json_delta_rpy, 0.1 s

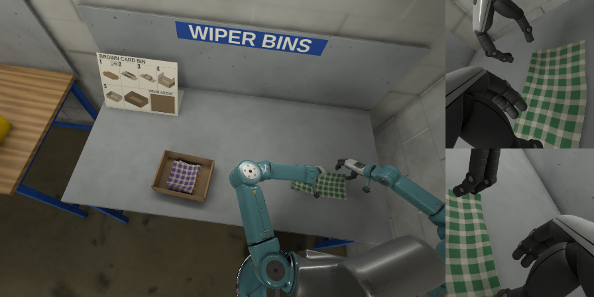R 571 -123 913, 1 2 -100, 74 67 2, 43, tips 15 18 124, 21 76 125, 4 76 125. L 503 29 912, 1 0 -100, -69 72 -1, 43, tips 15 -18 124, 22 -76 125, 4 -76 126. Base. Camera 46 424 1978, 44 5 -90, 19 -98 5

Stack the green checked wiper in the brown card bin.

{"right": {"position": {"x": 1.1, "y": 4.6, "z": -1.3}, "rotation": {"roll": 0.2, "pitch": 0.0, "yaw": 3.6}}, "left": {"position": {"x": -0.5, "y": -5.1, "z": -0.2}, "rotation": {"roll": -0.1, "pitch": -0.2, "yaw": -3.6}}}
